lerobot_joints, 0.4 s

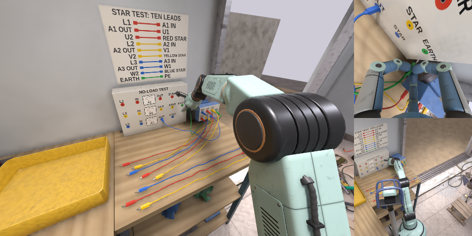R joints 18 13 74 23 39 34, 680 -149 989, 68 -2 -73, 33 -88 33, 6, tips 0 -14 133, 5 3 130, -11 8 133. Torso joints 40. Base. Head -24 30. Camera 100 173 1307, 79 -35 -51, -41 -91 0
{"j1.pos": 18.2, "j2.pos": 12.8, "j3.pos": 74.4, "j4.pos": 22.9, "j5.pos": 39.2, "j6.pos": 33.9, "grip.pos": 4, "thumb_x.pos": 0.0, "thumb_y.pos": -13.6, "thumb_z.pos": 133.0, "index_x.pos": 5.1, "index_y.pos": 3.0, "index_z.pos": 130.1, "middle_x.pos": -10.8, "middle_y.pos": 7.6, "middle_z.pos": 133.5, "t1.pos": 40.2, "forward.pos": 0.0, "left.pos": 0.0, "turn_left.pos": 0.0, "pan.pos": -24.1, "tilt.pos": 30.5}

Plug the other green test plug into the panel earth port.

{"j1.pos": 17.6, "j2.pos": 13.7, "j3.pos": 73.3, "j4.pos": 21.1, "j5.pos": 38.3, "j6.pos": 36.3, "grip.pos": 0, "thumb_x.pos": 0.0, "thumb_y.pos": -10.1, "thumb_z.pos": 131.0, "index_x.pos": 5.6, "index_y.pos": 2.6, "index_z.pos": 130.6, "middle_x.pos": -6.8, "middle_y.pos": 3.6, "middle_z.pos": 130.5, "t1.pos": 40.2, "forward.pos": 0.1, "left.pos": 0.0, "turn_left.pos": 0.0, "pan.pos": -24.0, "tilt.pos": 30.5}
